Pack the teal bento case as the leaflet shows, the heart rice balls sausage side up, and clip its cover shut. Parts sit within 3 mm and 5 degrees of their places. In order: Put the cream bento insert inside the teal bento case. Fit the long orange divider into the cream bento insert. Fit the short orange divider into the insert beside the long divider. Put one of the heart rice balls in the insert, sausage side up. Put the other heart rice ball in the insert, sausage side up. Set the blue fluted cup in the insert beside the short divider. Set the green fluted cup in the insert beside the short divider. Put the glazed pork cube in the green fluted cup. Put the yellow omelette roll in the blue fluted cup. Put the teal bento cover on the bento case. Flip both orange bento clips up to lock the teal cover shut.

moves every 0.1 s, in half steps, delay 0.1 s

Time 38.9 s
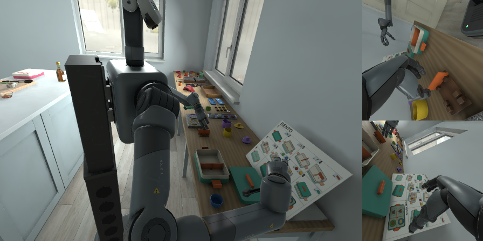C528 R602617368560574529517453586096t517487622i529606623m506607625r482607621e492589298 L557647518554584504493500600040t516482623i526425624m506425625r487460567e453574530

hold
hold
L500512500500496500500t500497500i500502500m500503500
L501524501500494500500t500494500i499507500m500505500
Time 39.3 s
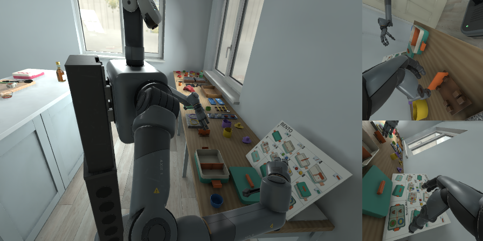C528 R602617368560574529517453586096t517487622i529606623m506607625r482607621e492589298 L557648518554584504493500600040t516482623i526425624m506425625r487460567e453574530

L501532501i499510500m500505500
L500532500t500496500i500504500m500505500
L499528499t500496500i500504500m500505500
L499522499m500504500
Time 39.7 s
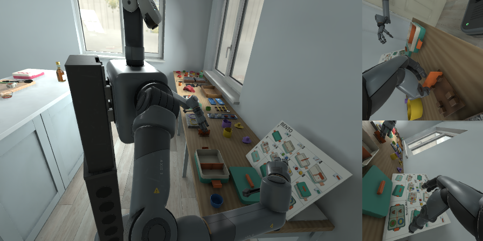C528 R603617368560575529517453586096t517487622i529606623m506607625r482607621e492589298 L557654518554584505490500600027t517476623i525433624m506431625r487460567e454577528

L500512500t500496500m500503500
Lt501494499i500502500m500503499r500500499
Lt500499500i500501500m500501500r500501500
Lt500497499i500502499m500502499r500500499
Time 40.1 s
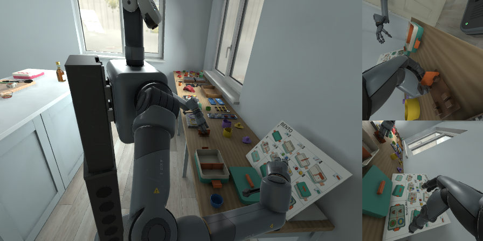C528 R602617368560574529517453586096t517487622i529606623m506607625r482607621e492589298 L557657518554584505490500600019t517471623i525435624m506436624r487460566e454579527

Lt501490497i500505498m500506498r500500498
Lt500497500i500504500m500504500r500499500
Li500501501m500503501r500500501
Lt499502502i500501501m500502501
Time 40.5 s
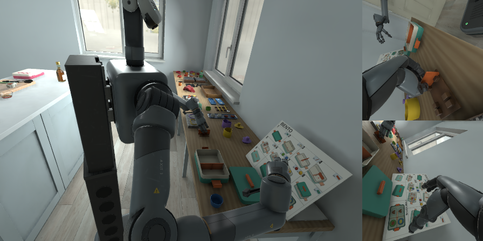C528 R602617368560574529517453586096t517487622i529606623m506607625r482607621e492589298 L557656518554584505490500600009t517465622i525439624m506440624r487460566e454579527

Lt500499501i500503501m500504501
Lt500497500i500504500m500505500
Lt500495500i500505500m500505500
Li499506500m500505500
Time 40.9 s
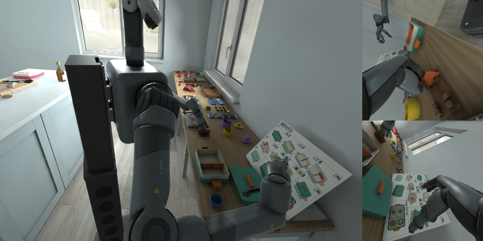C528 R602617368560574529517453586096t517487622i529606623m506607625r482607621e492589298 L557656518554584505490500600006t517465623i524442625m506444625r487460567e454579527

Lt500496500m500504500
Lt500498499i500502499m500502499
Lt501488496i500505498m500505497r500500498
Lt503479491i499509495m500509494r500500497
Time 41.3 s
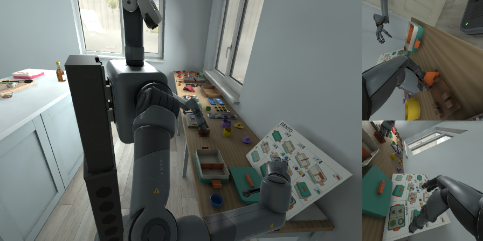C528 R602617368560574529517453586096t517487622i529606623m506607625r482607621e492589298 L557656518554584505490500600000t517463624i524446625m506447625r487460567e454579527

Lt503475489i499511495m500511493
Lt503477490r500500497
Li499512495m500511494r500500497
hold
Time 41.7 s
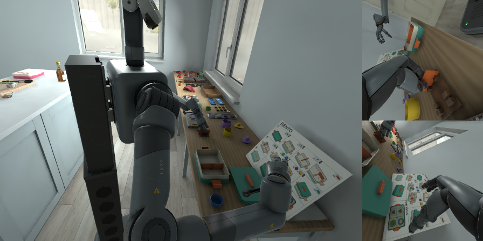C528 R602617368560574529517453586096t517487622i529606623m506607625r482607621e492589298 L557656518554584505490500600000t517461623i524446624m506448624r487460563e454579527

Lr500500497
hold
L500496500
L500478500r500499498
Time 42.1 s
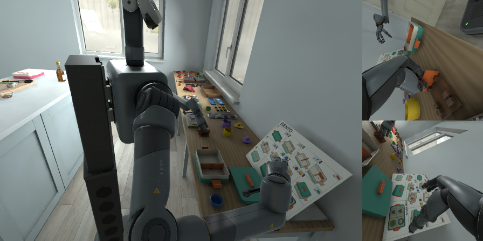C528 R602617368560574529517453586096t517487622i529606623m506607625r482607621e492589298 L557656518554584505490500600000t517461623i524446624m506448624r487460560e454579527

L500456500
L498438496
L498432485500506500500r500499498
L499438456500522500500
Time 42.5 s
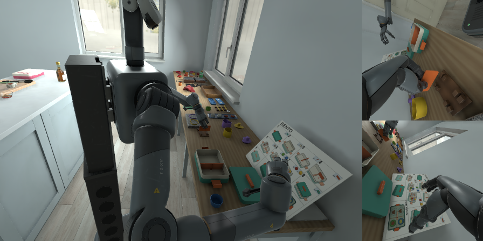C528 R602617368560574529517453586096t517487622i529606623m506607625r482607621e492589298 L557646518554584505491500600000t517461623i524446624m506448624r487459558e452574530

L500452425500538500500
L500474401500548500500
L500492388499552501500
L500498385499554501500
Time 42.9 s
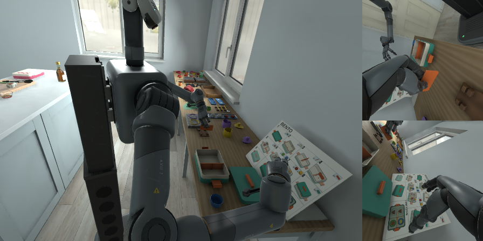C528 R602617368560574529517453586096t517487622i529606623m506607625r482607621e492589298 L557638500554584490520499598000t517461623i524446624m506448624r487458556e456570531

L500500385500556500500
L500500385500556500500
L501500384500554500500
L503498382500554500500
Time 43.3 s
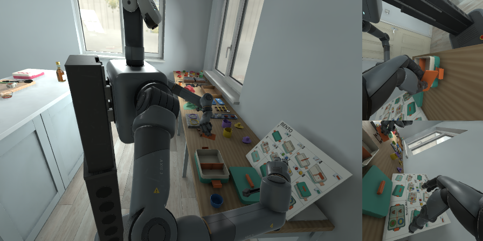C528 R602617368560574529517453586096t517487622i529606623m506607625r482607621e492589298 L557638477547584471553499585000t517461623i524446624m506448624r487458556e469573526

L503498385500554503500
L501498384500554503500
L503500382500554500500
L504500384500554500500
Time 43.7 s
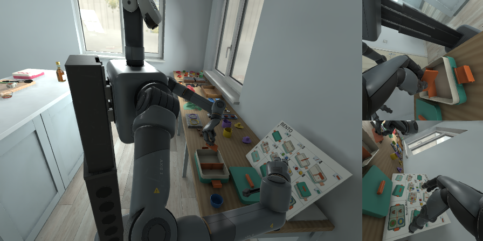C528 R603617368560575529517453586096t517487622i529606623m506607625r482607621e492589298 L557638448528584454585500552000t517461623i524446624m506448624r487458556e488575515

L503502388500552500500
L502506401500546500500
L501512418500538500500
L499520443500526500500
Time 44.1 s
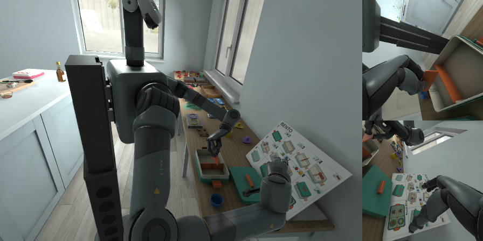C528 R603617368560575529517453586096t517487622i529606623m506607625r482607621e492589298 L557639424509584446598500517000t517461623i524446624m506448624r487458556e505576496

L499526467500514500500
L501520487500506500500
L501508496
hold
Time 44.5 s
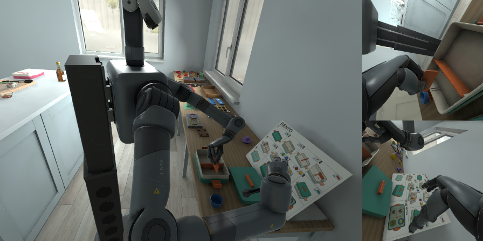C528 R602617368560575529517453586096t517487622i529606623m506607625r482607621e492589298 L557643418503584446600501507000t517461623i524446624m506448624r487458556e510577484

hold
hold
L500504500501504499500
L500506500501508499500
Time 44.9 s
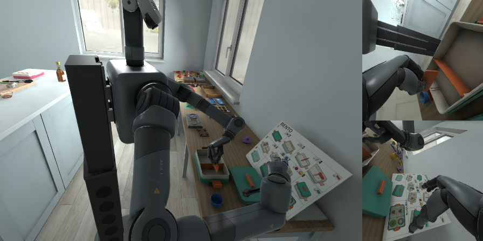C528 R602617368560574529517453586096t517487622i529606623m506607625r482607621e492589298 L557643418503584446600500507000t517461623i524446624m506448624r487458556e510577484

L501508499501510499500
L503508500500510497500
L501508499499508499500
L500508500500504500500
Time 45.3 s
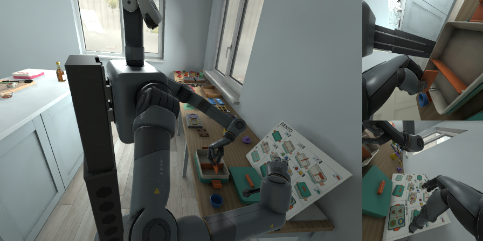C528 R603617368560574529517453586096t517487622i529606623m506607625r482607621e492589298 L557645418501584446600499500000t517461623i524446624m506448624r487458556e511577481

L500510500
L500512500
L500514500
L500516500
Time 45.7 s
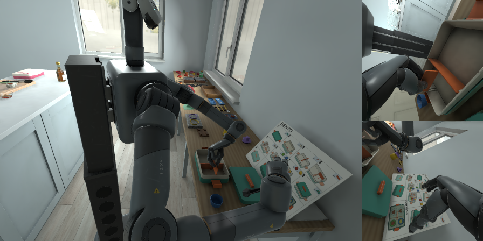C528 R602617368560574529517453586096t517487622i529606623m506607625r482607621e492589298 L557647418500584446600499499000t517461623i524446624m506448624r487458556e511578478

hold
hold
L500500500
hold
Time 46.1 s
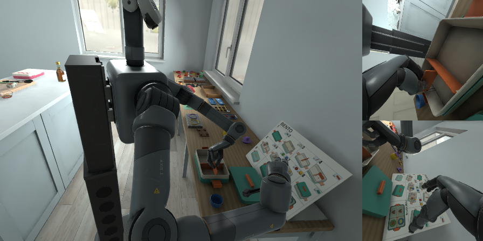C528 R602617368560575529517453586096t517487622i529606623m506607625r482607621e492589298 L557649418500584446600499499000t517461623i524446624m506448624r487458556e511578477

L500502500
L500512500
L500522500
L500528500
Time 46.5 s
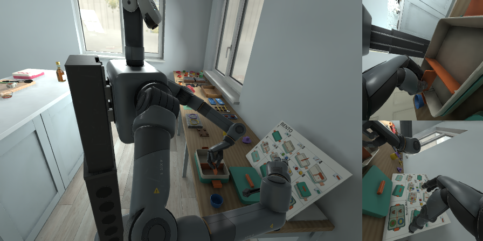C528 R602617368560574529517453586096t517487622i529606623m506607625r482607621e492589298 L557651418500584446600499499000t517461623i524446624m506448624r487458556e511579477

L500528500
L500524500
L499518501t503483493i499509496m500509495r500499500
Lt501494498i500503499m500503499r500499500
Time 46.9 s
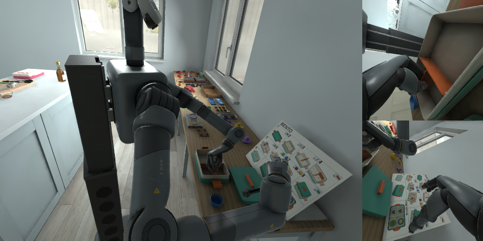C528 R602617368560575529517453586096t517487622i529606623m506607625r482607621e492589298 L557656418500584446600499499000t517461623i524446624m506448624r487458556e511581473

L499504501t500501500i500499500m500499500r500501500
L500504500t500501500i500499500r500501500
Lt500501500i500498500m500498500
Lt500502500i500498500m500497500
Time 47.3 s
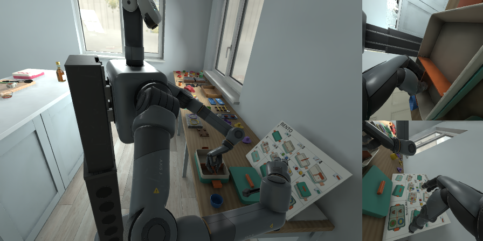C528 R602617368560574529517453586096t517487622i529606623m506607625r482607621e492589298 L557657418500584446600499499001t516463623i524445624m506446624r487458556e510582472

Lt500505500i501494500m500493500r500500502
Lt500506500m500493500r500501505
Lt500503500r500502506
Lt500501501r500502506
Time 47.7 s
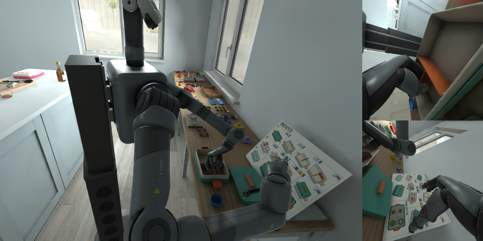C528 R602617368560574529517453586096t517487622i529606623m506607625r482607621e492589298 L557657418500584446600499499012t516468623i525439624m506439624r487459560e510582472

Lr500500505
Lr500500504
hold
Lt501500500
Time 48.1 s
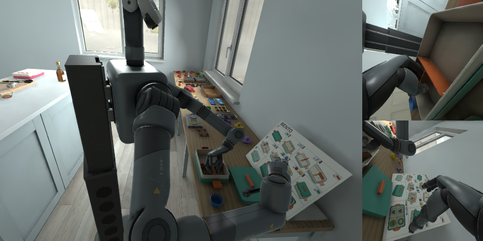C528 R603617368560574529517453586096t517487622i529606623m506607625r482607621e492589298 L557657418500584446600499499013t516468624i525438624m506438624r487460566e510582472

hold
L500496500
L499476501
L499454504
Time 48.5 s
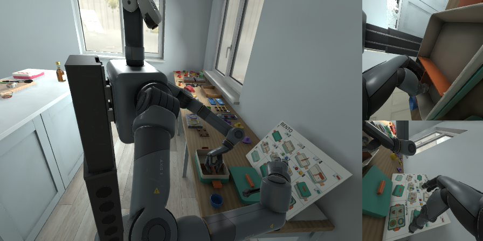C528 R603617368560574529517453586096t517487622i529606623m506607625r482607621e492589298 L557656417500584446600499499013t517468624i525438624m506438624r487460566e510582472

L495436514503492503500
L490428529507480507500
L483438549512466508500
L480456562513456506500
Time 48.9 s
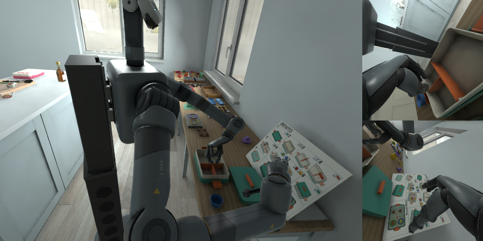C528 R603617368560574529517452586096t517487622i529606623m506607625r482607621e492589298 L556643422503587450600501509013t517468624i525438624m506438624r487460566e510577484

L474470568514448505500
L474476568516446500500
L474480565515446495500
L476480564514448491500
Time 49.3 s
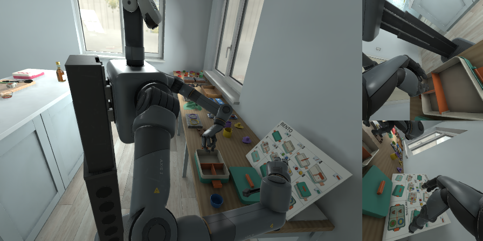C528 R603617368560574529517453586096t517487622i529606623m506607625r482607621e492589298 L551637437519592465589499546013t517468624i525438624m506438624r487460566e499573506

L474482563511448488500
L476482564509448484500
L475482561506448481500
L477482562504448480500
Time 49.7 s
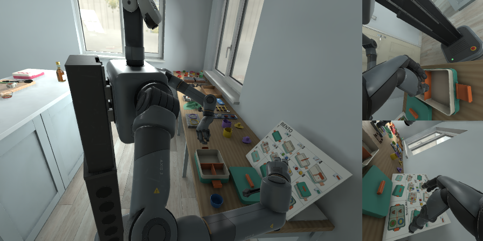C528 R603617368560574529517452586096t517487622i529606623m506607625r482607621e492589298 L547633452539591484563486576013t517468624i525438624m506438624r487460566e481566523

L476482564501450477500
L476482564497452476500
L476484567493450475500
L476486570489450477500
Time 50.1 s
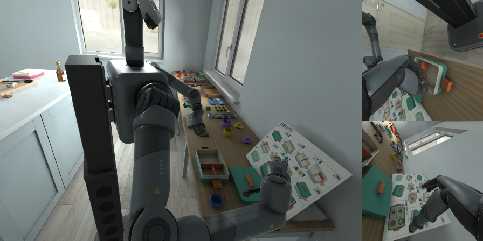C528 R603617368560574529517452586096t517487622i529606623m506607625r482607621e492589298 L543629464555584501532478592013t517468624i525438624m506438624r487460566e459559533

L477484571484452478500
L477484571480454480500
L481488564481462483500
L485492553481468486500
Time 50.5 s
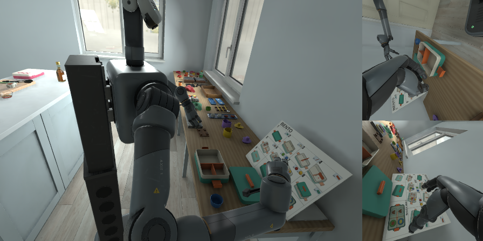C528 R602617368560574529517453586096t517487622i529606623m506607625r482607621e492589298 L537625482565574516489489599013t517468624i525438624m506438624r487460566e436551534

L489494549481472488500
L489494552481470491500
L488492553480470493500
L485492553477470493500
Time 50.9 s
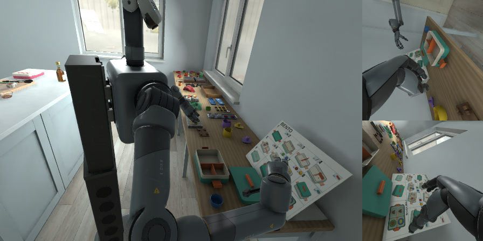C528 R602617368560574529517453586096t517487622i529606623m506607625r482607621e492589298 L535623492567572519470502595013t517468624i525438624m506438624r487460566e421552530

L484492563471466493500
L483490573467460495500
L481490579466456496500
L480490581466456496500
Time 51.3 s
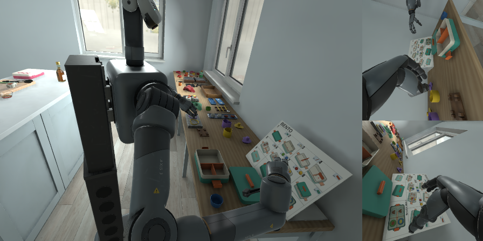C528 R602617368560574529517453586096t517487622i529606623m506607625r482607621e492589298 L530621507563574521444525579013t517468624i525438624m506438624r487460566e407559523

L480490581466454494500
L480490581467454492500
L481490579470454492500
L481488576472454489500
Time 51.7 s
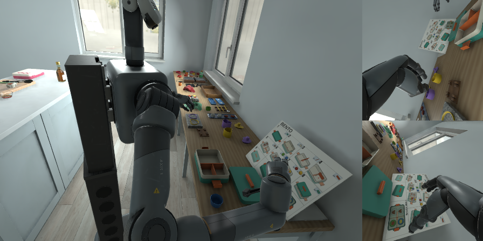C528 R602617368560574529517453586096t517487622i529606623m506607625r482607621e492589298 L525619525559577522424544548013t517468624i525438624m506438624r487460566e397566515

L480490571477458487500
L482492559481464486500
L489492543488472487500
L493494529492482491500
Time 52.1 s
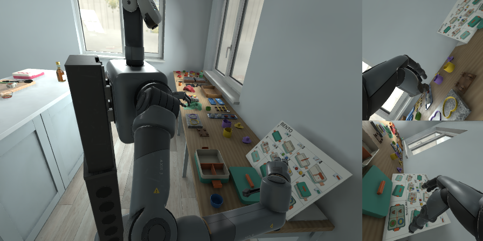C528 R602617368560574529517453586096t517487622i529606623m506607625r482607621e492589298 L521617539560576526420558516013t517468624i525438624m506438624r487460566e391576505

L497496516497490495500
hold
hold
hold
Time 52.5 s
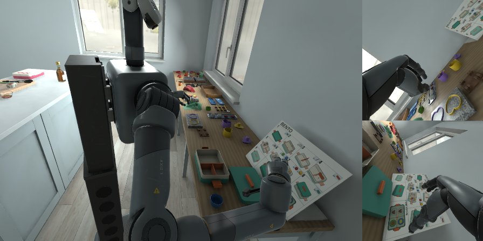C528 R602617368560575529517453586096t517487622i529606623m506607625r482607621e492589298 L520617542560574529421561509013t517468624i525438624m506438624r487460566e391581501

B500500501
B500500506
B500500514
B500500525
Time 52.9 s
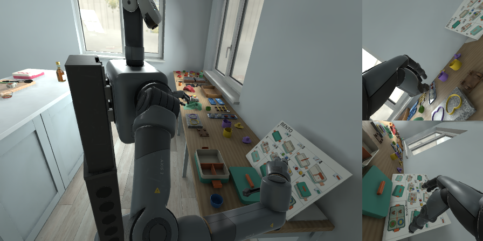C528 R603617369560574529517453586096t517487622i529606623m506607625r482607621e492589299 L519617542560574529421560509013t517468624i525438624m506438624r487460566e390581501

R500498503 L499500501 B501500534
B501500541
R500500503 L499500501 B501500547
L499500501 B501500554
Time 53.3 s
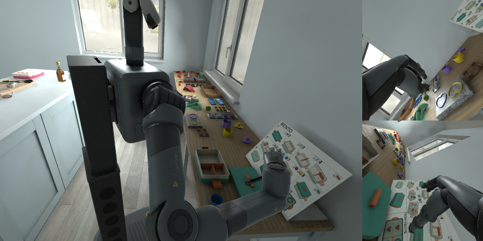C528 R605616383557574535509452588096t517487622i529606623m506607625r482607621e502589303 L507616548557574534420560502013t517468624i525438624m506438624r487460566e382581495

L497500500 B501500560
B501500566
R499500501 B501500571
B501500576
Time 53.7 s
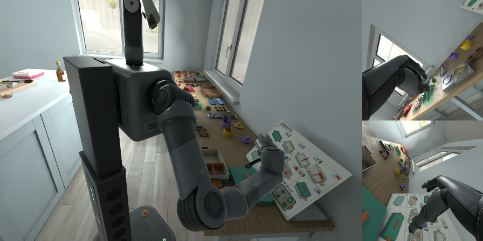C528 R607617415549574545491453588096t517487622i529606623m506607625r482607621e519589314 L476617557549574545422560486013t517468624i525438624m506438624r487460566e367581482

B501500579
B501500581
L497500500 B502500583
B502500585
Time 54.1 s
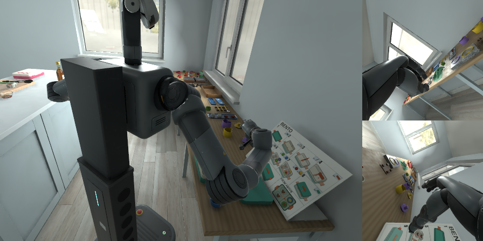C528 R600617451537575555471453583096t517487622i529606623m506607625r482607621e538589332 L440617558537574555427561468013t517468624i525438624m506438624r487460566e351581461

R500500503 B501500585
B501500584
B502500581
L501498499 B502500578
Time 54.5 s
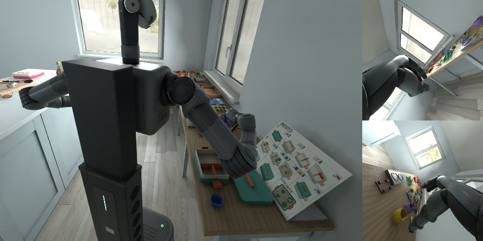C528 R583617488522574563451453573096t517487622i529606623m506607625r482607621e554589357 L402617551522574563438561451013t517468624i525438624m506438624r487460566e341581434

R501500499 B501500575
B501500570
B501500565
L500500500 B501500558
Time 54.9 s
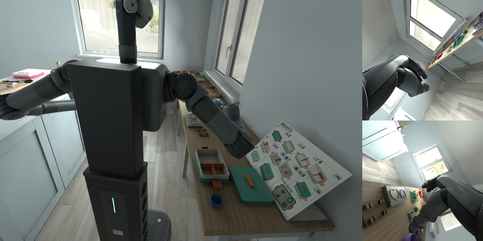C528 R562617515508575566436453561096t517487622i529606623m506607625r482607621e562589381 L371616537508574566450561438013t517468624i525438624m506438624r487460566e337581409

B501500552
R501500499 L501500501 B501500546
B501500538
R501500499 B500500529
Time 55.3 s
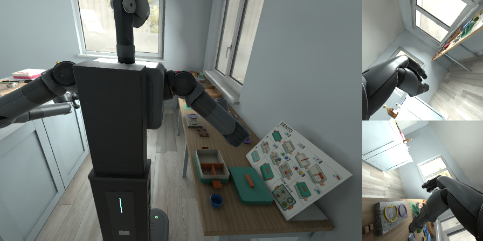C528 R544617530498575567428453550096t517487622i529606623m506607625r482607621e565589400 L352617524498574567460561431013t517468624i525438624m506438624r487460566e338581391

B500500521
L501498501 B500500513
R503500500 L503500503
R503500500 B504500500
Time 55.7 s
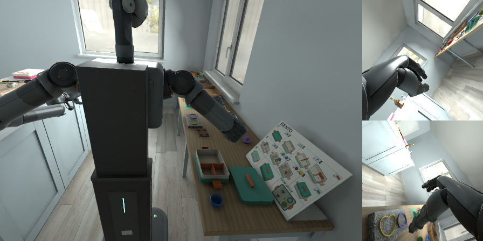C528 R537617535494574566425453546096t517487622i529606623m506607625r482607621e565589407 L346616518494574567464561429013t517468624i525438624m506438624r487460566e339581383

B510500499
B517500499
L499502504 B523500499
B529500499
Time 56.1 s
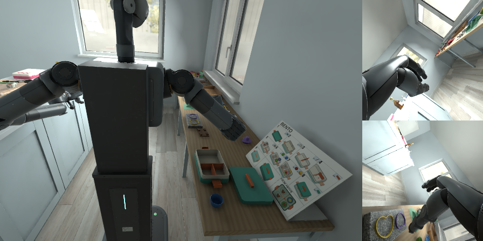C528 R538616538494574567425452546096t517487622i529606623m506607625r482607621e564589411 L346616522494574567464561429013t517468624i525438624m506438624r487460566e339581387

B535500500
B540500500
B545500500
B551500499
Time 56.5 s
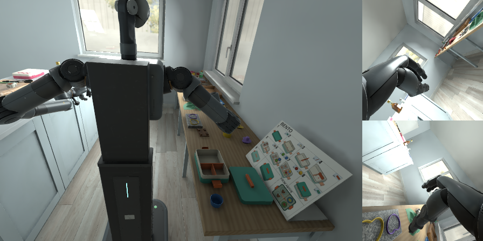C528 R536616555494574567425452546096t517487622i529606623m506607625r482607621e563589425 L344616539494574567463561429013t517468624i525438624m506438624r487460566e337581402

B556500499
B560500499
B564500499
B566500499
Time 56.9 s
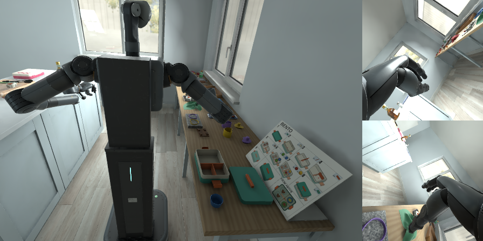C528 R535616580494574567425453547096t517487622i529606623m506607625r482607621e561589449 L343616564494574567463561429013t517468624i525438624m506438624r487460566e335581425

B569500499
B570500498
B572500498
B573500498
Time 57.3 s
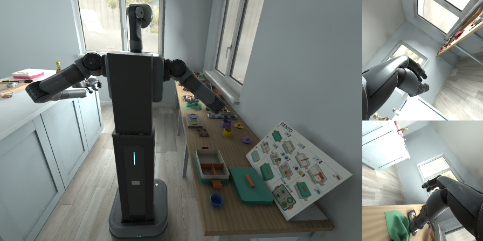C528 R533616606494574567425453547096t517487622i529606623m506607625r482607621e559589478 L341616590495574567463561429013t517468624i525438624m506438624r487460566e333581455

B574500499
B574500499
B573500499
B571500499
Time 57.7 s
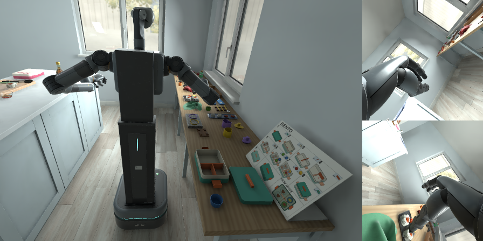C528 R531617641495575566426453547096t517487622i529606623m506607625r482607621e556589509 L338617627495574567463560430013t517468624i525438624m506438624r487460566e330581488

B569500499
B566500499
B563500499
B560500499
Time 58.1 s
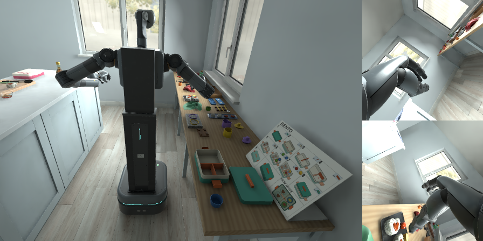C528 R529617671495575566426453547096t517487622i529606623m506607625r482607621e554589539 L337617657495574567463560430013t517468624i525438624m506438624r487460566e328581518

B556500499
B552500499
B546500499
B541500499
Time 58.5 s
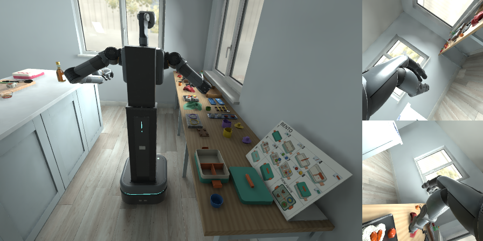C528 R527617692495575566426453548096t517487622i529606623m506607625r482607621e552589563 L335617678495575567462560430013t517468624i525438624m506438624r487460566e326581543

B536500499
B529500499
B523500499
B517500500
